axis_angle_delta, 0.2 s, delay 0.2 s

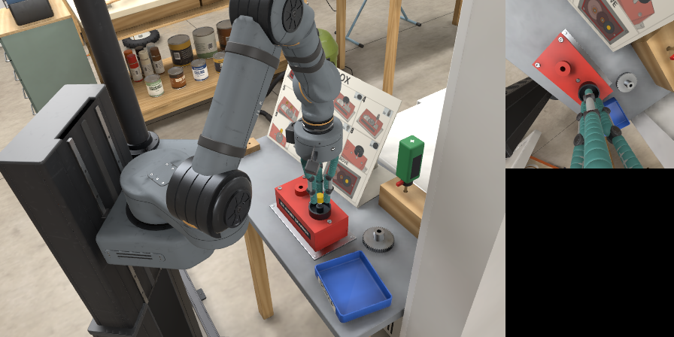R 334 199 990, 0 0 -100, 79 62 0, 19. Base. Camera 392 -555 1722, -21 74 -64, 98 17 -11

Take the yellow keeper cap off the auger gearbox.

position: -3.8 -0.2 0.5; rotation: -0.99 -0.13 0.01 0.2; gripper: 0.0
base: 0.0 0.0 0.0
